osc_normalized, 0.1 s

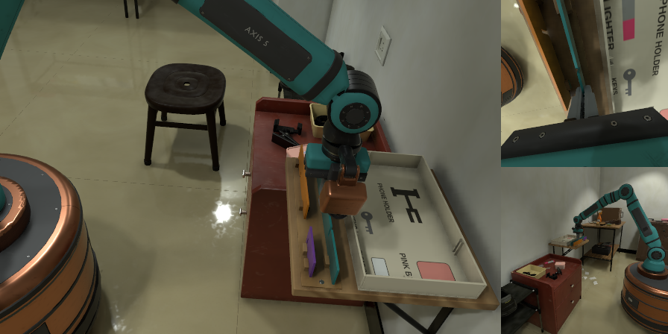R 868 -54 661, 0 0 -100, 100 0 0, 3. Base. Camera 691 -646 1209, 3 78 -63, 100 3 8

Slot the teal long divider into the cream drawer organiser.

[0.000, -0.001, 0.043, 0.000, 0.000, 0.000, 1.00, 0.000, 0.000, 0.000]
